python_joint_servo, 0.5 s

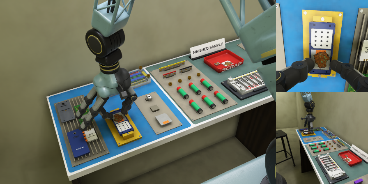R joints -2 42 11 114 -19 25 -62, 642 120 53, 1 0 -100, 0 100 0, 29, tips 0 -27 175, 30 125 157, 0 25 178, -30 124 157. Torso joints 549. Base. Camera -24 287 670, 73 -28 -62, -40 -91 -7
arm.servo_j([-0.042, 0.734, 0.200, 1.994, -0.328, 0.434, -1.079])
arm.gripper.move(0.029)
arm.move_thumb(0.000, -0.027, 0.175)
arm.move_index(0.030, 0.125, 0.157)
arm.move_middle(0.000, 0.025, 0.178)
arm.move_ring(-0.030, 0.124, 0.157)
torso.move(0.549)
base.move(0.000, 0.000, 0.000)

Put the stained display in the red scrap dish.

arm.servo_j([-0.046, 0.749, 0.196, 1.992, -0.336, 0.422, -1.081])
arm.gripper.move(0.019)
arm.move_thumb(0.000, -0.022, 0.175)
arm.move_middle(0.000, 0.020, 0.178)
